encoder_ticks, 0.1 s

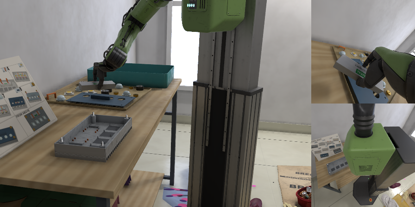R joints -47 57 124 -112 141, 147 -508 125, -8 -36 -93, -31 -88 37, 22, tips 16 21 124, 16 70 125, 6 45 62, -10 43 56. Torso joints 805. Base. Camera 1061 631 461, -73 -63 -28, -66 75 2
1514,2695,3463,771,3652,22,16,21,124,16,70,125,6,45,62,-10,43,56,805,0,0,2048

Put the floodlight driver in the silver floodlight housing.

1512,2696,3466,770,3654,7,18,47,117,18,46,117,6,45,62,-10,43,56,805,0,0,2117
